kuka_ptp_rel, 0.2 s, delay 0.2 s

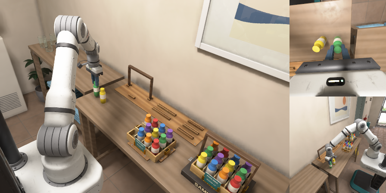R joints -47 40 90 0 50 46, 471 433 102, 1 0 -100, -1 100 0, 23. Torso joints 512. Base. Camera -86 -542 793, 58 57 -58, 73 -69 6

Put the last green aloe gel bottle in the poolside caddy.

PTP_REL {A1 1.13, A2 -4.42, A3 0.59, A4 0.03, A5 3.81, A6 -1.15}
GRIP(17.6)
